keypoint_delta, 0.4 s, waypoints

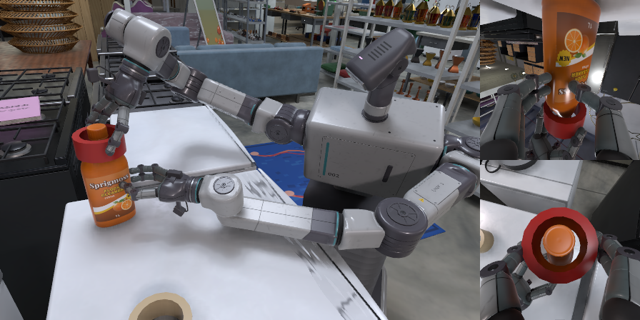R -293 299 606, -44 82 -36, -64 -1 77, 95, tips 0 -58 146, 12 55 147, -12 55 147. L -246 409 606, -97 3 23, -23 0 -97, 26, tips 0 21 145, 12 -21 146, -12 -22 146. Camera 522, 2 49 87, 100 -3 0

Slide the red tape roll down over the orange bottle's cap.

R503501496481500515510500500t500524500i500482500m500482500 L499500500504500514497500485t500497499i500502500m500504499
